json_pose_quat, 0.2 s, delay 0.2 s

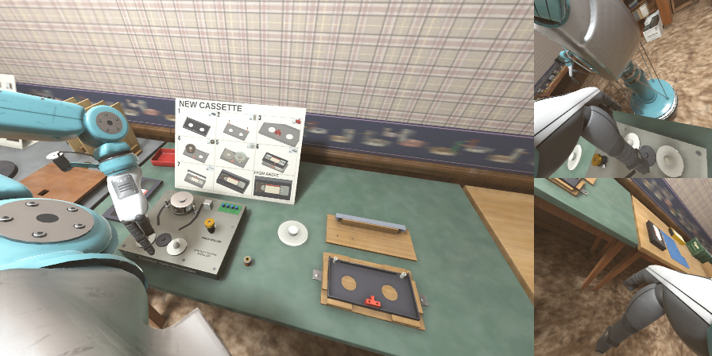R 302 -365 765, -13 0 -99, 99 0 -13, 96, tips 15 -12 123, 21 106 124, 4 106 125. L 180 446 877, -1 7 -100, 17 98 6, 69, tips 15 11 123, 15 -102 125, 6 -44 74. Base. Head 44 41. Camera 168 58 1275, 54 52 -66, 70 -72 0
{"right": {"position": [0.302, -0.365, 0.765], "rotation": [0.047, -0.705, -0.706, 0.047], "gripper": 0.096, "thumb": [0.015, -0.012, 0.123], "index": [0.021, 0.106, 0.124], "middle": [0.004, 0.106, 0.125]}, "left": {"position": [0.180, 0.446, 0.877], "rotation": [0.010, -0.086, -0.996, -0.032], "gripper": 0.069, "thumb": [0.015, 0.011, 0.123], "index": [0.015, -0.102, 0.125], "middle": [0.006, -0.044, 0.074]}, "base": [0.000, 0.000, 0.000], "head": [0.773, 0.723]}

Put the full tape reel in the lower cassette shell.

{"left": {"position": [0.128, 0.538, 0.856], "rotation": [0.008, 0.003, -1.000, -0.020], "thumb": [0.015, 0.011, 0.124], "index": [0.015, -0.104, 0.125]}, "head": [0.771, 0.723]}
